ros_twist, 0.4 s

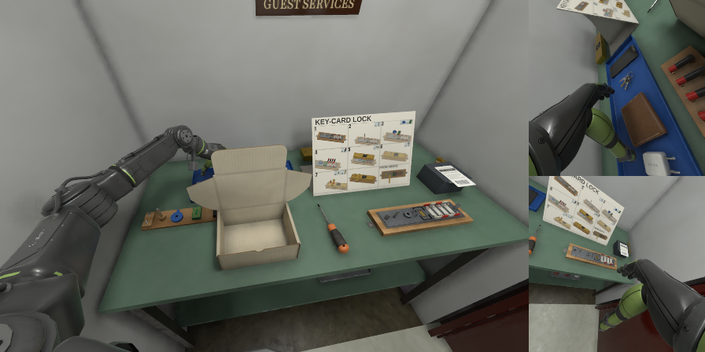R 363 -466 1199, 0 0 -100, 100 0 0, 96, tips 15 -12 123, 21 106 124, 4 106 125, -13 107 122, -28 104 102. L 641 336 942, 22 14 -97, -59 81 -1, 96, tips 15 20 119, 21 -114 120, 4 -114 121, -13 -115 117, -28 -112 97. Base. Head 14 42. Camera 104 20 1451, 72 19 -67, 25 -97 0

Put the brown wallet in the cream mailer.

right_twist: {linear: {x: 0.000, y: 0.000, z: 0.000}, angular: {x: 0.00, y: 0.00, z: 0.00}}
right_gripper: {position: 0.096}
right_thumb: {thumb_x: 0.000, thumb_y: 0.000, thumb_z: 0.000}
right_index: {index_x: 0.000, index_y: 0.000, index_z: 0.000}
right_middle: {middle_x: 0.000, middle_y: 0.000, middle_z: 0.000}
right_ring: {ring_x: 0.000, ring_y: 0.000, ring_z: 0.000}
right_little: {little_x: 0.000, little_y: 0.000, little_z: 0.000}
left_twist: {linear: {x: 0.015, y: -0.008, z: -0.099}, angular: {x: 0.00, y: 0.00, z: -0.06}}
left_gripper: {position: 0.096}
left_thumb: {thumb_x: 0.000, thumb_y: 0.000, thumb_z: 0.000}
left_index: {index_x: 0.000, index_y: 0.000, index_z: 0.000}
left_middle: {middle_x: 0.000, middle_y: 0.000, middle_z: 0.000}
left_ring: {ring_x: 0.000, ring_y: 0.000, ring_z: 0.000}
left_little: {little_x: 0.000, little_y: 0.000, little_z: 0.000}
cmd_vel: {linear: {x: 0.000, y: 0.000}, angular: {z: 0.000}}
head: {pan: 0.00, tilt: 0.00}
